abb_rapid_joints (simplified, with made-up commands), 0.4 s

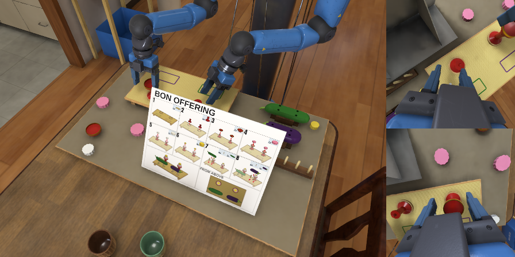R joints 17 -2 110 3 -98 -17, 443 -317 870, 18 0 -98, 1 -100 0, 74. L joints -41 -4 108 2 -74 -4, 408 -76 874, 36 -36 -86, -70 -71 0, 46. Torso joints 726. Base. Camera 1037 198 1595, -53 -29 -80, -44 90 -3
T_ROB_R: MoveAbsJ [17.4,-1.6,109.5,3.0,-98.2,-17.0], v10, fine, tool0;
T_ROB_R: g_MoveTo 74.0;
T_ROB_L: MoveAbsJ [-40.5,-4.2,108.2,2.1,-73.7,-4.1], v10, fine, tool0;
T_ROB_L: g_MoveTo 46.0;
Set_torso [725.8];
Set_base [0.0,0.0,0.0];

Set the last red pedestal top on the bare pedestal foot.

T_ROB_R: MoveAbsJ [14.6,7.5,94.4,2.5,-92.0,-14.6], v200, fine, tool0;
T_ROB_L: MoveAbsJ [-40.1,-4.7,108.8,2.3,-73.8,-4.5], v10, fine, tool0;
Set_base [0.1,0.0,0.0];
